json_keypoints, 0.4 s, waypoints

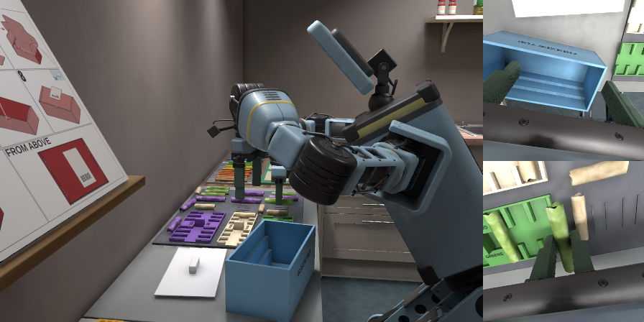R 443 -73 74, 1 0 -100, 20 -98 1, 20. L 401 357 230, 0 0 -100, 0 -100 0, 110. Base. Camera 53 1369 519, 33 -92 -21, -94 -34 0
{"right": {"points": [442.1, -72.4, 193.5, 439.0, -53.2, 73.4, 447.2, -92.4, 73.6]}, "left": {"points": [400.4, 358.0, 349.7, 400.8, 292.4, 230.0, 400.9, 422.4, 229.5]}, "base": [0.0, 0.0, 0.000]}

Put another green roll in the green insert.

{"right": {"points": [432.7, -8.1, 181.5, 428.3, 10.9, 61.4, 436.9, -28.1, 61.6]}, "left": {"points": [401.0, 357.7, 349.3, 400.8, 292.6, 229.4, 400.9, 422.6, 229.3]}, "base": [-0.6, 0.3, 0.000]}
